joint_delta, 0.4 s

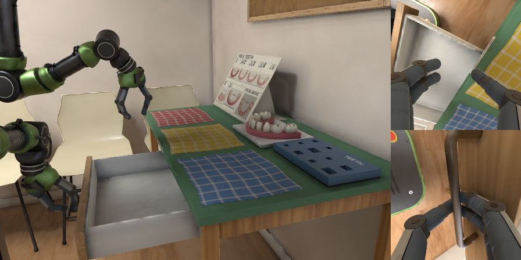R joints -82 -26 102 5 -77 81, 178 -30 690, 57 -1 -82, 82 -1 57, 0, tips 0 -4 144, 12 3 146, -12 4 145. L joints -20 -15 131 -25 -84 -144, 395 155 902, 0 0 -100, 94 34 0, 44, tips 0 31 145, 12 -30 146, -12 -30 147. Torso joints 642. Base. Camera 313 -864 1147, 26 92 -30, 96 -28 -4

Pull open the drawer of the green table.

R497498505501498503500t500492500i500508500m500508500 Lt500500500i500500500m500500500 B500500500
